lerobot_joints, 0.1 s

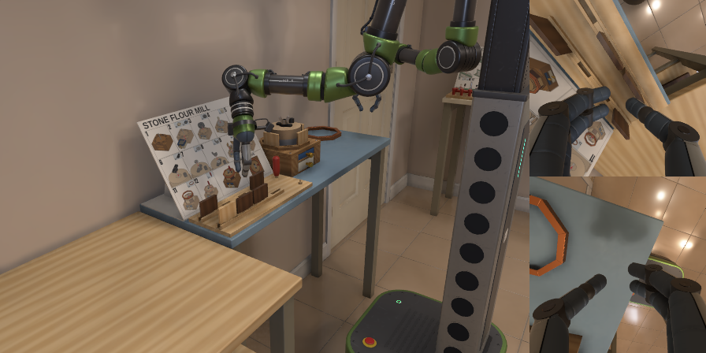R joints 29 -8 102 32 -70 124, 436 -357 962, 0 0 -100, -93 -38 0, 26, tips 0 -22 146, 12 20 147, -12 21 147. L joints 24 7 85 -36 -107 -67, 427 438 956, 6 1 -100, -79 62 -4, 18, tips 0 18 145, 12 -17 147, -12 -17 146. Torso joints 834. Base. Camera -306 1272 1387, 57 -73 -38, -79 -61 -3
{"right_j1.pos": 29.4, "right_j2.pos": -7.8, "right_j3.pos": 101.9, "right_j4.pos": 32.5, "right_j5.pos": -69.7, "right_j6.pos": 123.5, "right_grip.pos": 20, "right_thumb_x.pos": 0.0, "right_thumb_y.pos": -21.9, "right_thumb_z.pos": 145.7, "right_index_x.pos": 11.5, "right_index_y.pos": 20.4, "right_index_z.pos": 146.5, "right_middle_x.pos": -11.5, "right_middle_y.pos": 21.0, "right_middle_z.pos": 146.7, "left_j1.pos": 23.8, "left_j2.pos": 6.7, "left_j3.pos": 85.4, "left_j4.pos": -35.5, "left_j5.pos": -106.7, "left_j6.pos": -67.1, "left_grip.pos": 14, "left_thumb_x.pos": 0.0, "left_thumb_y.pos": 18.0, "left_thumb_z.pos": 145.0, "left_index_x.pos": 11.5, "left_index_y.pos": -17.1, "left_index_z.pos": 146.6, "left_middle_x.pos": -11.5, "left_middle_y.pos": -17.4, "left_middle_z.pos": 146.4, "t1.pos": 833.7, "forward.pos": 0.0, "left.pos": 0.0, "turn_left.pos": 0.0}

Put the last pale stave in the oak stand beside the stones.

{"right_j1.pos": 29.4, "right_j2.pos": -7.9, "right_j3.pos": 102.0, "right_j4.pos": 32.4, "right_j5.pos": -69.7, "right_j6.pos": 123.6, "right_grip.pos": 20, "right_thumb_x.pos": 0.0, "right_thumb_y.pos": -22.5, "right_thumb_z.pos": 145.2, "right_index_x.pos": 11.5, "right_index_y.pos": 20.7, "right_index_z.pos": 146.6, "right_middle_x.pos": -11.5, "right_middle_y.pos": 21.5, "right_middle_z.pos": 146.8, "left_j1.pos": 35.2, "left_j2.pos": 17.2, "left_j3.pos": 69.1, "left_j4.pos": -28.5, "left_j5.pos": -113.1, "left_j6.pos": -47.3, "left_grip.pos": 14, "left_thumb_x.pos": 0.0, "left_thumb_y.pos": 18.1, "left_thumb_z.pos": 144.9, "left_index_x.pos": 11.5, "left_index_y.pos": -17.2, "left_index_z.pos": 146.5, "left_middle_x.pos": -11.5, "left_middle_y.pos": -17.5, "left_middle_z.pos": 146.4, "t1.pos": 833.8, "forward.pos": -0.1, "left.pos": 0.1, "turn_left.pos": 0.0}
